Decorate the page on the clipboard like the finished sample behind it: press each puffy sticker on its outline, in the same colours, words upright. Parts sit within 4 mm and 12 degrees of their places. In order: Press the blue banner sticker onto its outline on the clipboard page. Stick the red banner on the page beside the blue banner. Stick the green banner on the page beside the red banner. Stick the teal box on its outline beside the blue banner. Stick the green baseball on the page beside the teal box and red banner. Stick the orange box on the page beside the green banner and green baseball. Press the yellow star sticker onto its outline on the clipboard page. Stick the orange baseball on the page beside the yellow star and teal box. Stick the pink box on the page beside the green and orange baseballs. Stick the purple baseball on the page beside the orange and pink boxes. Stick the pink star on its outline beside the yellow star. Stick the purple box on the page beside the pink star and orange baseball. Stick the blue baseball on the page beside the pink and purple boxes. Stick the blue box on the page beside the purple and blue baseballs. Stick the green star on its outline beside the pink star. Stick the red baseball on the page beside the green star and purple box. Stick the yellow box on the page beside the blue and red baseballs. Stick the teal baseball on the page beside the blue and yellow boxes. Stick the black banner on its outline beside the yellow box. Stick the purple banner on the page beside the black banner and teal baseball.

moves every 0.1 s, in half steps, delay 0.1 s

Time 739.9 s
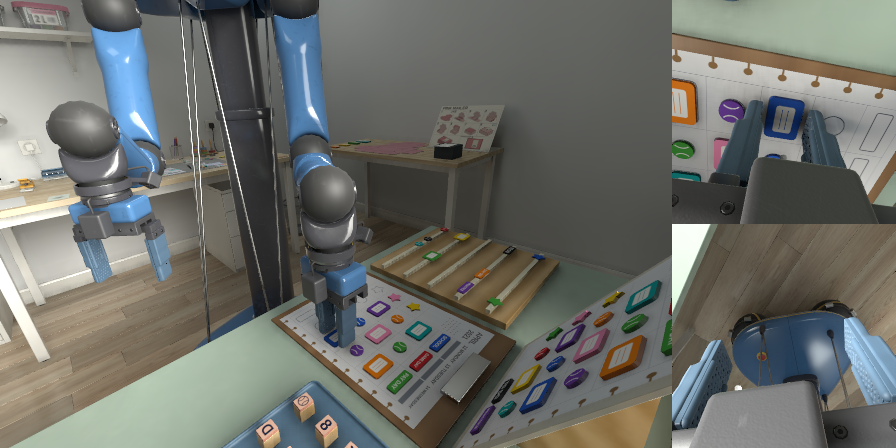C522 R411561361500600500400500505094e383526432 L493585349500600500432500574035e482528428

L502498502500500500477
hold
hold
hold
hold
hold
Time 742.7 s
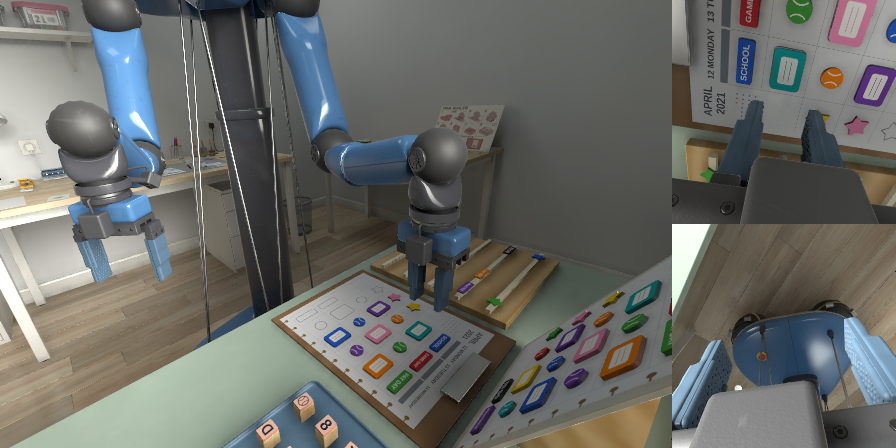C522 R411561361500600500400500505094e383526432 L536576356500600500432500574034e497524426

L598500518
L594498517
L583498515
L565498512
L535498508
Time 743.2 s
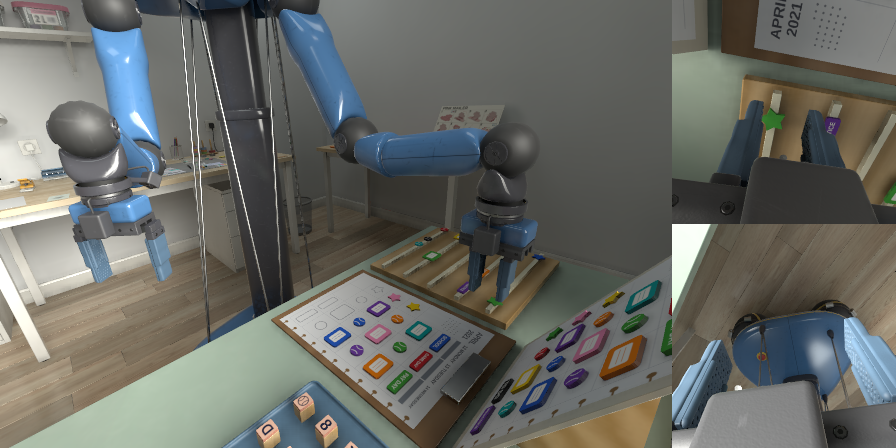C522 R411561361500600500400500505094e383526432 L560576361500600500433500574034e510518423

hold
hold
hold
L500500500
L500504500
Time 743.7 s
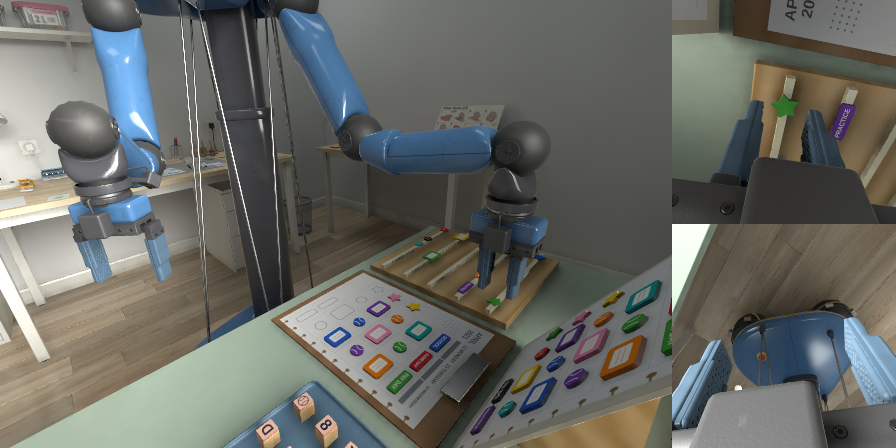C522 R411561361500600500400500505094e383526432 L561576361500600500432500574034e510518423

L500516500
L498530502
L498530500
L500522500
L500512500
